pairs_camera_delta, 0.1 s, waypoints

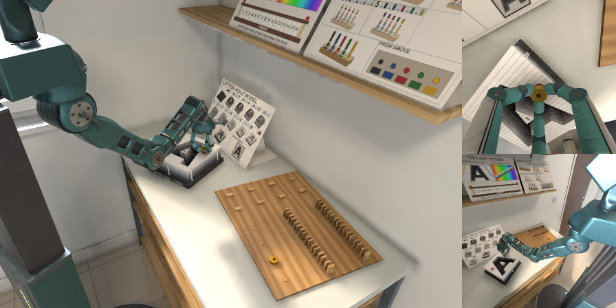R -115 -24 1422, -1 83 55, -34 52 -79, 20, tips 0 -19 151, 16 9 151, -16 9 152. Base. Camera 1713, 1 -83 -55

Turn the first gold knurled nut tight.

position x=+0 y=-2 z=-1 rotation rx=-0.1 ry=-0.6 rz=-0.5 grip=+5 thumb thumb_x=+0 thumb_y=-3 thumb_z=+0 index index_x=+3 index_y=+1 index_z=+0 middle middle_x=-3 middle_y=+1 middle_z=+0 | base forward=+0 left=+0 turn_left=+0.0
